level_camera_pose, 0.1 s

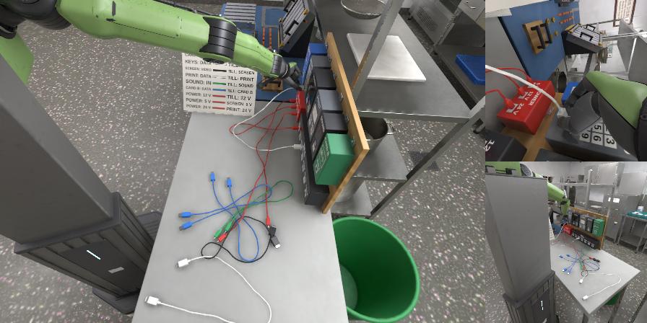R 244 603 848, 72 69 -6, 7 1 100, 3, tips 16 35 124, 17 60 125, 7 45 62, -10 43 56. Base. Camera 1628, 2 79 61, 100 -2 0
R561651462572569494507501600003t500500500i500500500m500500500r500500500 B500500500

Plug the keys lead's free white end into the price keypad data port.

R562650461573568494507501600000t501527488i504473487
